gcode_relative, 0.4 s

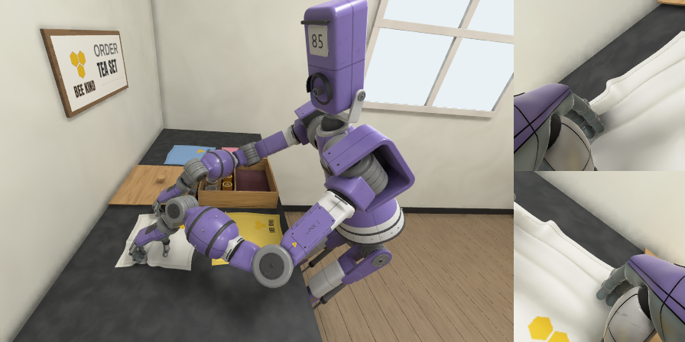R 621 -43 19, -2 -1 -100, 100 -1 -2, 67, tips 15 6 125, 21 88 125, 4 88 125, -12 89 121. L 629 141 19, -1 0 -100, -100 0 1, 52, tips 15 -14 124, 21 -80 125, 4 -81 125, -12 -81 121. Base. Camera 399 690 648, -11 -87 -49, -99 7 10

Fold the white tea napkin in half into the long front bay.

T1 G91 G1 X0.0 Y0.0 Z-3.5
T2 G91 G1 X0.1 Y0.0 Z-3.4 A0.0 B0.0 C0.0 S52.3
